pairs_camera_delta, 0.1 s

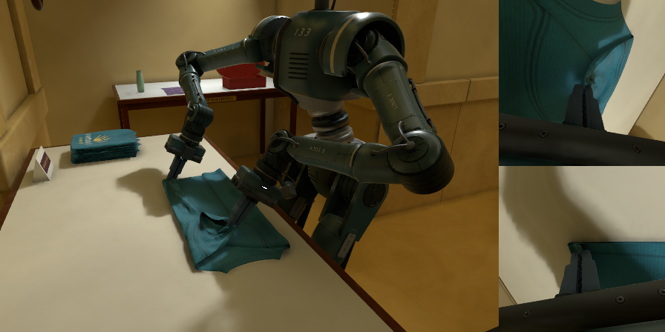R -237 32 1112, -45 88 16, 81 32 50, 3. L -36 127 831, -56 82 9, -74 -44 -51, 2. Base. Camera 465, -1 -93 -37

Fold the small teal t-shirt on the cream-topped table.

R: position x=+1 y=-1 z=+0 rotation rx=+1.3 ry=+1.3 rz=-3.3 grip=-3 | L: position x=+3 y=+0 z=+1 rotation rx=+1.2 ry=+1.4 rz=-2.8 grip=-2
